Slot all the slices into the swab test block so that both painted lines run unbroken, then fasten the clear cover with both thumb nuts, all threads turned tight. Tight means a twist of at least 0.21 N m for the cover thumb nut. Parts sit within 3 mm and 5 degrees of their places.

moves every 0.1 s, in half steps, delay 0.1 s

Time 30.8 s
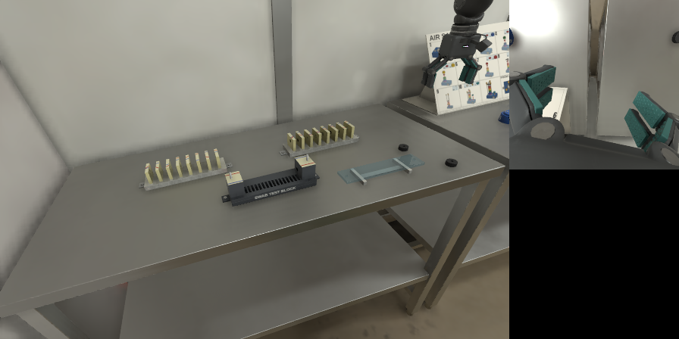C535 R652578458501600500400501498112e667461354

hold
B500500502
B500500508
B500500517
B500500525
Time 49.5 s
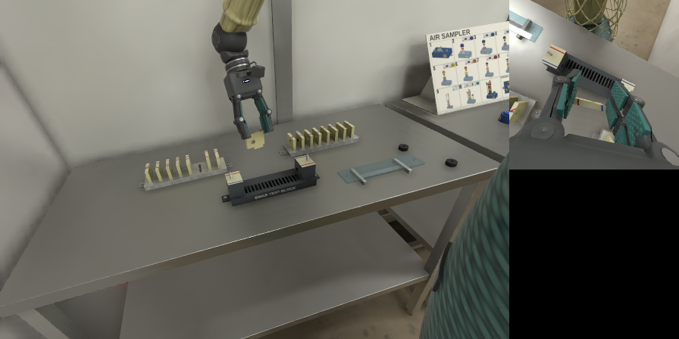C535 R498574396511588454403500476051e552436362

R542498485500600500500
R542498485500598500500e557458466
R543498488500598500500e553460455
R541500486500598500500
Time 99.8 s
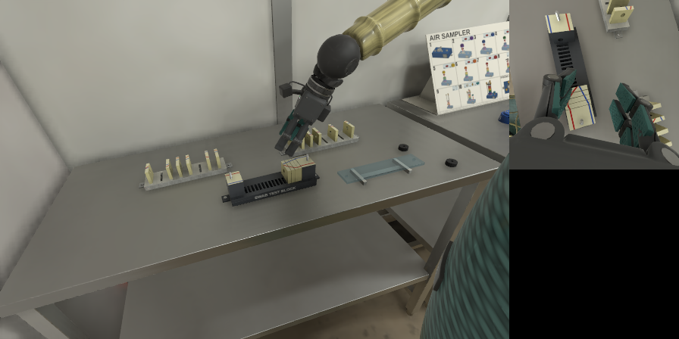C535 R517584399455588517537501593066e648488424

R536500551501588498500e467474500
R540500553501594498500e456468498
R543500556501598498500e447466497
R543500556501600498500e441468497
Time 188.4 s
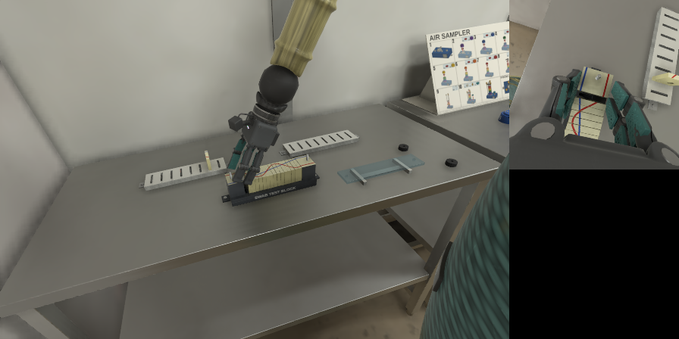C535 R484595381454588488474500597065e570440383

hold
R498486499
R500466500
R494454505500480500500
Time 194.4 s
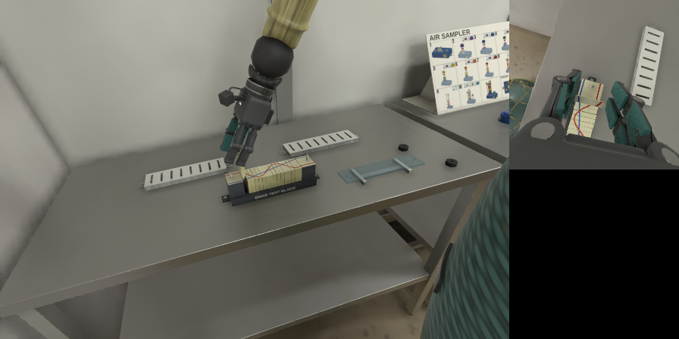C535 R481580380454588488474500597051e565428355

R501512498
R502514497
R501514498
R500508500
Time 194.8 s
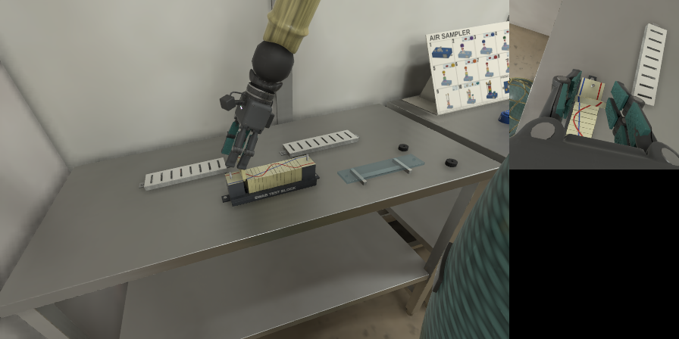C535 R482583380454588488474500597051e565429360

R500502500
hold
hold
R502502501
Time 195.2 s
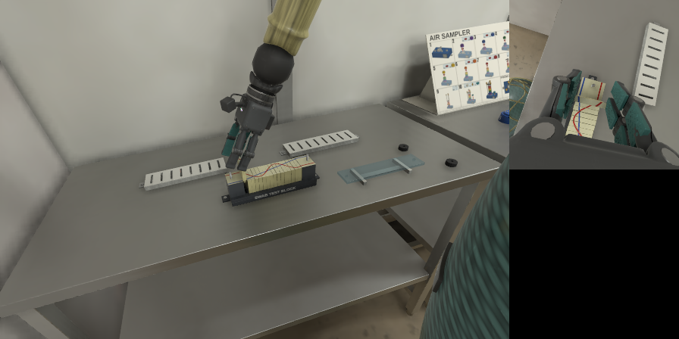C535 R482583380454588488474500597051e565430360

R502504501
R502508501
R500512500
hold
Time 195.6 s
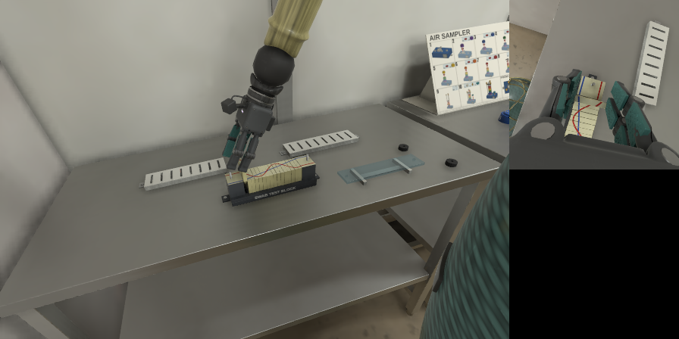C535 R482585381454588488474500597051e565431363

R500502500
hold
hold
R500512500
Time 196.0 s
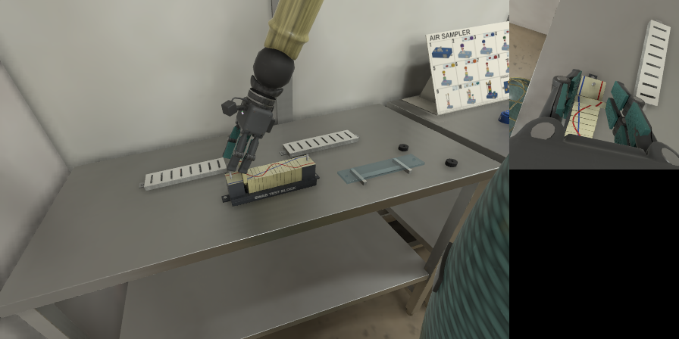C535 R482585381454588488474500597051e565431363

R500526500
R500530500
R500530500
R501524498
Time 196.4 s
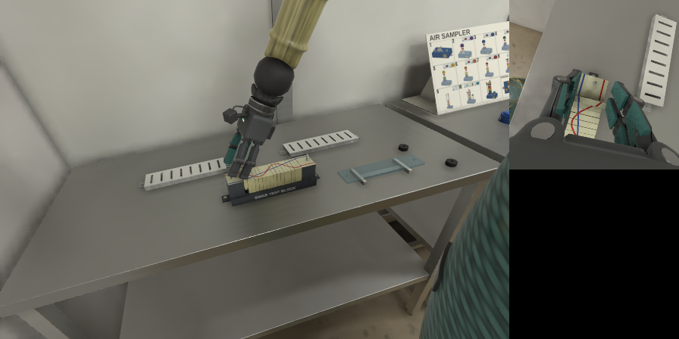C535 R482591381454588487474500597051e565434370

R500516500
R500508500
hold
hold
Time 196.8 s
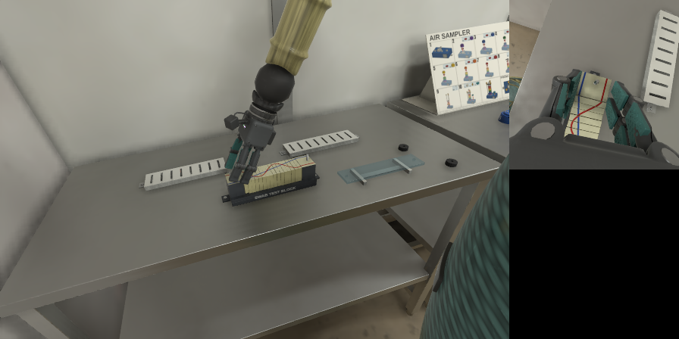C535 R482594381454588487474500597051e566438376

R500502500500500500515
hold
hold
hold
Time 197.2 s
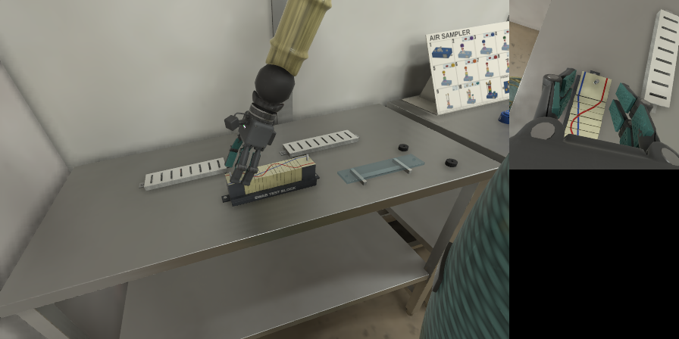C535 R482594381454588487474500597066e566438377

hold
hold
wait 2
Re516506522
Re524510534
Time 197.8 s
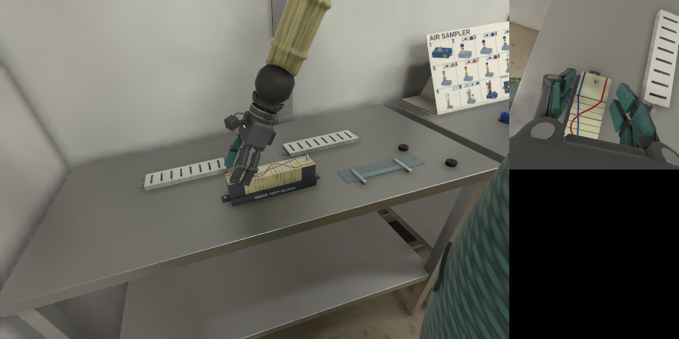C535 R482594381454588487474500597066e567438379

Re521510529
Re517508521
Re515508517
Re512506514
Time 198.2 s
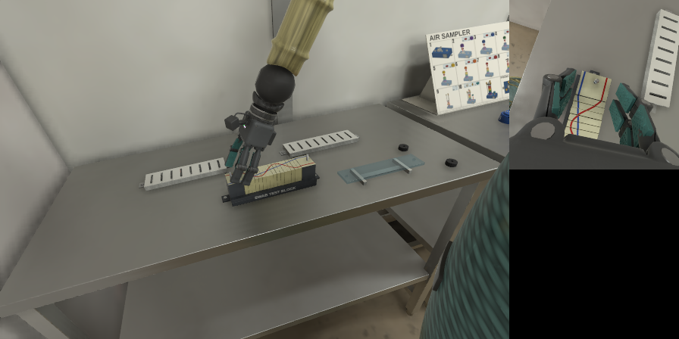C535 R482594381454588487474500597066e571440384

Re510506513
Re510506513
Re509506512
Re507504511
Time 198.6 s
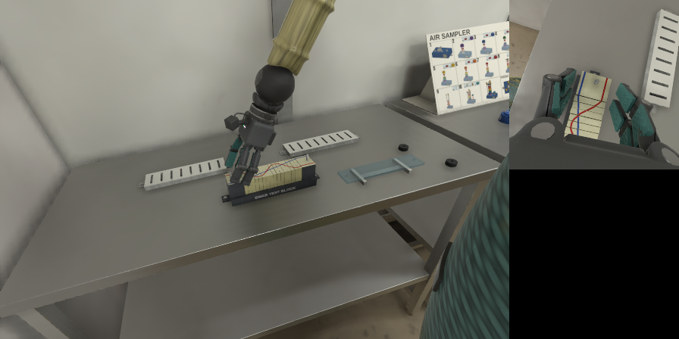C535 R482594381454588487474500597066e573441386

Re507504511
Re508504509
Re507504508
R500494500501500498504e507498501
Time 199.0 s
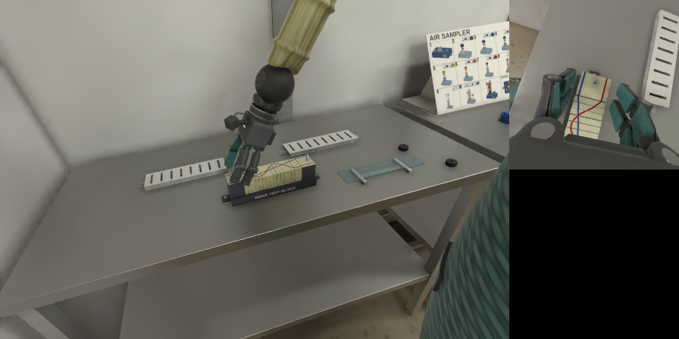C535 R482594381454588487474500597066e575443389

R501474498502500497500
R501462498502500491500
R501468498506500476500e459454410
R500480500510500465500e426456384
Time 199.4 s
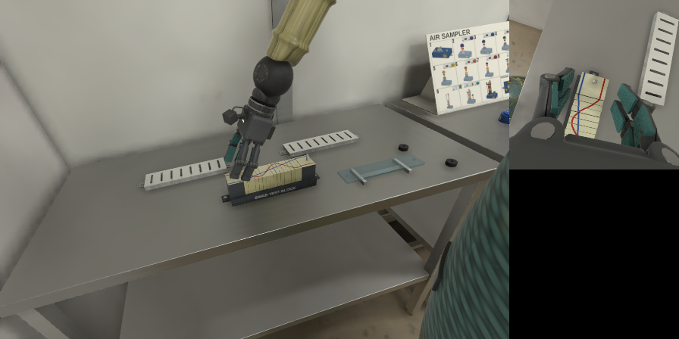C535 R482588381458590488474500597070e572436378

R500486500511500460500e418468383
R501486498511500460500e423482394
R504486501511500460500e425492401
R502488501511500463500
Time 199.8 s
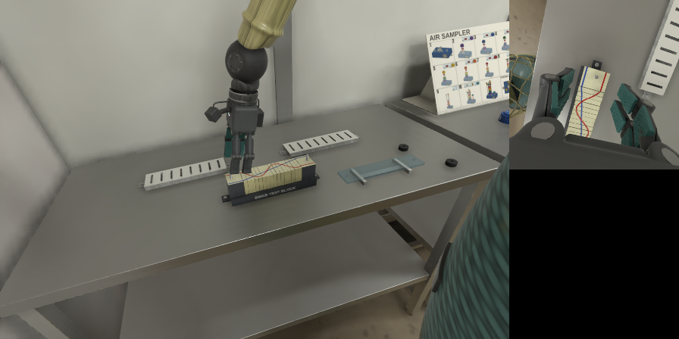C535 R483585381482598495474500597070e560431360

R498494499506500476500
R500498497502500491500
R503500502501500498500
hold
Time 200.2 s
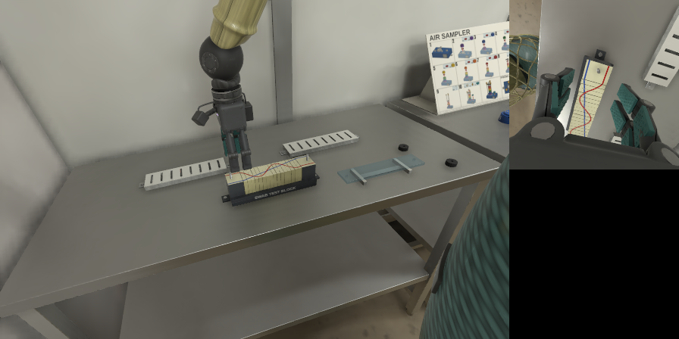C535 R483583381500600500474500597070e550432347

hold
B500500494
B498500482
B495500469
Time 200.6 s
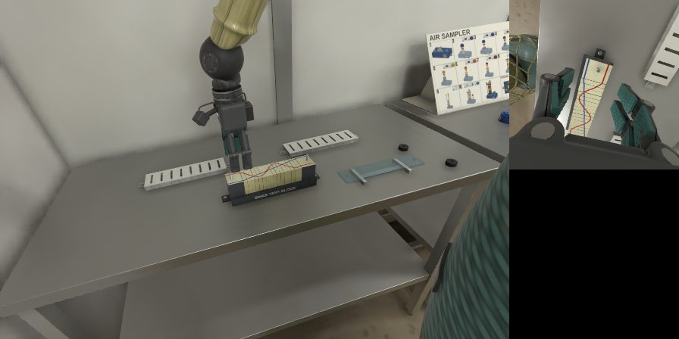C535 R484584382500600500476500597070e552432347

R504498501 B494500457
B492500447
R502500501 B491501438
B490501432
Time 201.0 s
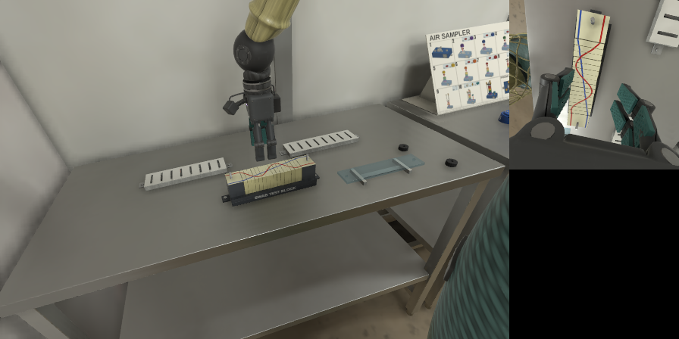C535 R506584394500600500490500599070e570432350

B489501429
B489501428
B490501429
R500500500 B490501433
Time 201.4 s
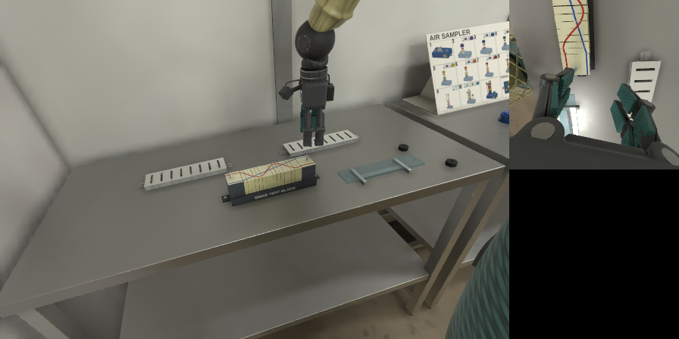C535 R537584404500600500509500600070e588431349

B491501440
B493501449
B495501460
R496500499 B496500472
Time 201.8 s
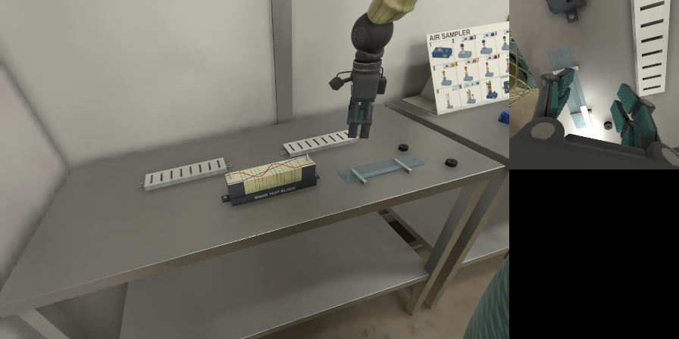C535 R568583408500600500527500596070e608431345

R496500499 B498500485
R496500499
hold
hold
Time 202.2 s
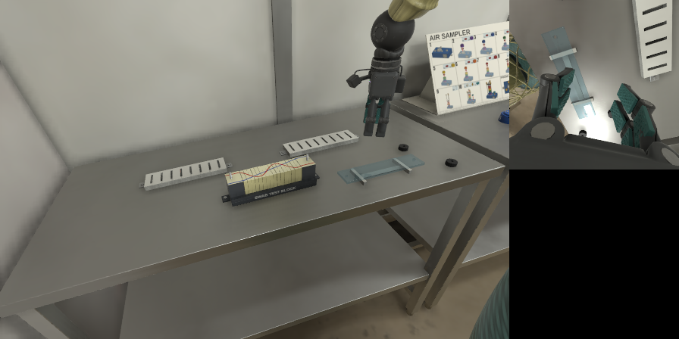C535 R576584408500600500532500595070e613432343

hold
hold
hold
R498500499500498500500
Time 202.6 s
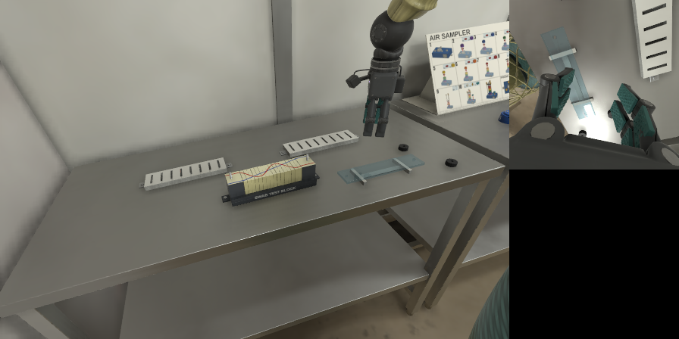C535 R576584408500600500533500595070e613432343

R497502485500486500500
R493506469500470500500
R489512449500446500500
R486524433500430500500e527498508
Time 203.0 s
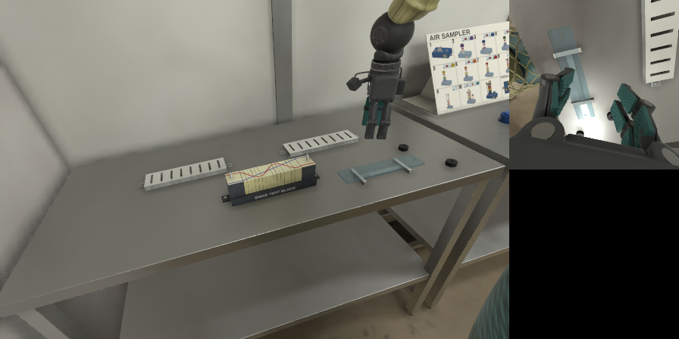C535 R575585404500600500516500599070e615431342

R485554441500438500500e508516529
R490580457500456500500
R493574479500476500500
R498550493
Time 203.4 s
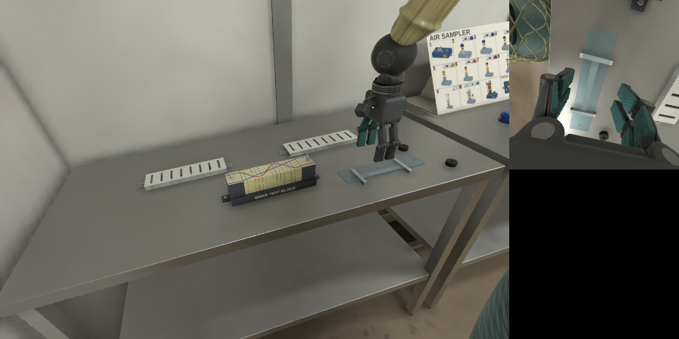C535 R573598392500600501475500597070e612436349

R501524498
R501506498499500502500
hold
hold
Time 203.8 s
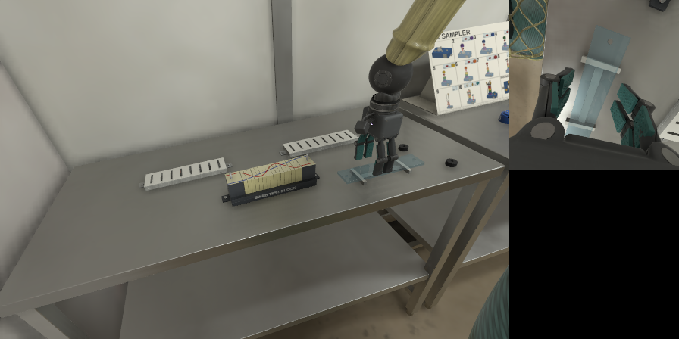C535 R573602392500600500473500596070e611438352

R500500500
hold
hold
R501500498
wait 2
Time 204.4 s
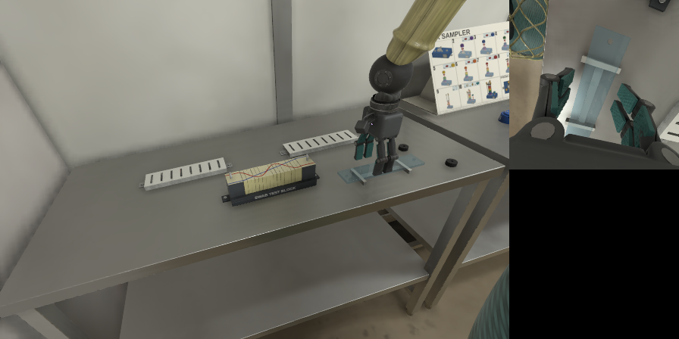C535 R573603392500600500473500596070e611438352

hold
R499514502500502500500
R499528502500504500500
R499532502
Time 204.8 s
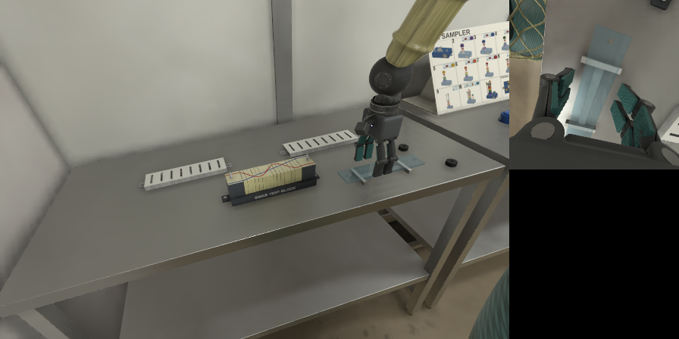C535 R573606392500600500475500597070e609440353

R500528500
R501516498
hold
hold
